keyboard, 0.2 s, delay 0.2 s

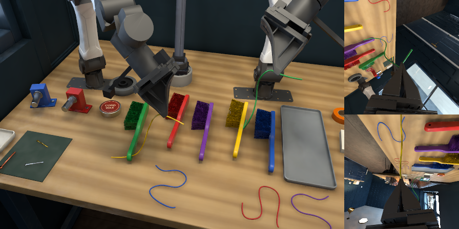R -23 442 526, 62 70 -35, 24 26 94, 0. L 217 325 522, -64 63 -45, -23 -71 -66, 0. Camera 1474, 0 65 76, 100 0 0

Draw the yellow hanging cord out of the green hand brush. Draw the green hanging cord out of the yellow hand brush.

R> d17 r26 s4 k2 e1 l2
